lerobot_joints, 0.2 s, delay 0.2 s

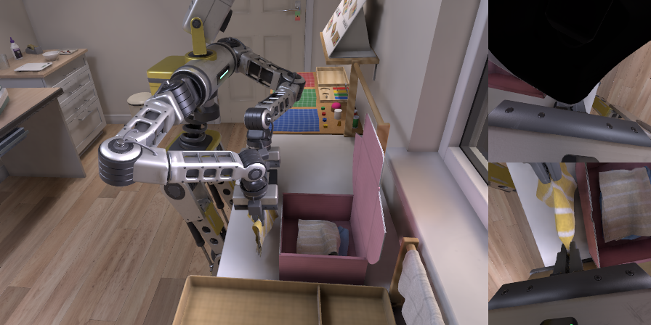R joints 108 90 -126 125 -93 70 -67, 310 -341 142, 2 16 -99, 98 17 5, 3. L joints 74 -21 -89 81 67 -83 21, 292 -236 171, 10 -23 -97, -98 -17 -6, 2. Torso joints 434. Base. Camera 517 -1031 810, -27 79 -55, 96 29 -6
{"right_j1.pos": 108.5, "right_j2.pos": 90.5, "right_j3.pos": -125.8, "right_j4.pos": 124.5, "right_j5.pos": -92.8, "right_j6.pos": 69.7, "right_j7.pos": -66.9, "right_grip.pos": 3, "left_j1.pos": 74.5, "left_j2.pos": -21.0, "left_j3.pos": -88.6, "left_j4.pos": 81.4, "left_j5.pos": 66.6, "left_j6.pos": -82.9, "left_j7.pos": 21.1, "left_grip.pos": 2, "t1.pos": 434.0, "forward.pos": 0.0, "left.pos": 0.0, "turn_left.pos": 0.0}

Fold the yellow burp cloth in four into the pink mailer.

{"right_j1.pos": 107.3, "right_j2.pos": 86.2, "right_j3.pos": -125.3, "right_j4.pos": 121.4, "right_j5.pos": -92.1, "right_j6.pos": 66.3, "right_j7.pos": -65.9, "right_grip.pos": 0, "left_j1.pos": 75.0, "left_j2.pos": -19.6, "left_j3.pos": -88.4, "left_j4.pos": 78.9, "left_j5.pos": 66.3, "left_j6.pos": -81.8, "left_j7.pos": 17.3, "left_grip.pos": 1, "t1.pos": 434.0, "forward.pos": 0.0, "left.pos": 0.1, "turn_left.pos": 0.0}
